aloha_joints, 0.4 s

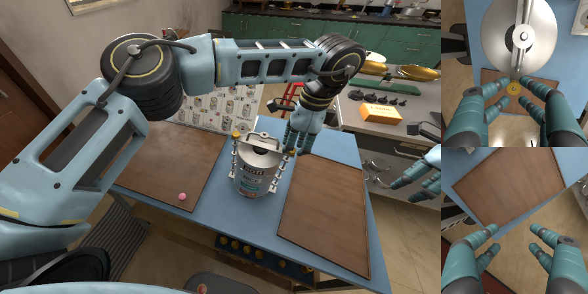R joints 107 74 -95 107 -82 99 -104, 439 -352 232, 0 0 -100, 74 -67 0, 48, tips 19 -32 131, 19 32 131, -19 33 131, -19 -32 131. L joints 110 -4 -100 64 -67 88 65, 476 -84 244, 0 -1 -100, 100 -1 0, 14, tips 19 15 131, 19 -15 131, -19 -15 131, -19 15 131. Torso joints 664. Base. Head 16 48. Camera 129 19 582, 64 18 -75, 27 -96 0
[1.926, -0.077, -1.752, 1.116, -1.165, 1.539, 1.142, 0.12, 0.019, 0.015, 0.131, 0.019, -0.015, 0.131, -0.019, -0.015, 0.131, -0.019, 0.015, 0.131, 1.871, 1.285, -1.662, 1.859, -1.434, 1.733, -1.820, 0.43, 0.019, -0.032, 0.131, 0.019, 0.032, 0.131, -0.019, 0.033, 0.131, -0.019, -0.032, 0.131, 0.664, 0.000, 0.000, 0.000, 0.276, 0.839]

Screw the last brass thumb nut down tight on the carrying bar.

[1.979, -0.093, -1.840, 1.111, -1.067, 1.490, 2.183, 0.00, 0.019, 0.005, 0.131, 0.019, -0.007, 0.131, -0.019, -0.007, 0.131, -0.019, 0.008, 0.131, 1.871, 1.284, -1.662, 1.859, -1.434, 1.733, -1.820, 0.44, 0.019, -0.033, 0.131, 0.019, 0.032, 0.131, -0.019, 0.033, 0.131, -0.019, -0.033, 0.131, 0.664, 0.000, 0.000, 0.001, 0.275, 0.839]
